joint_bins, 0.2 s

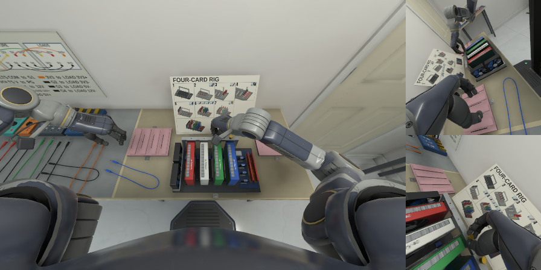R joints 47 54 -86 122 38 -80 35, 412 -65 151, 1 0 -100, 86 52 1, 5, tips 16 36 124, 24 56 126, 6 56 125, -10 43 56, -22 42 51. L joints 92 93 -93 100 128 -76 -77, 351 333 208, 0 0 -100, -18 98 0, 39, tips 15 -20 124, 23 -73 125, 7 -74 125, -10 -40 66, -21 -39 59. Torso joints 618. Base. Head 0 57. Camera 102 1 645, 54 0 -84, 0 -100 0

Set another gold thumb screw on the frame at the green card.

128 128 129 128 128 127 128 8 126 120 130 130 133 130 128 131 129 128 128 128 128 128 128 128 128 128 128 128 128 128 103 128 128 128 128 128 128 128 128 128 128 128 128 128 128 128 128 128 128 128 128 128
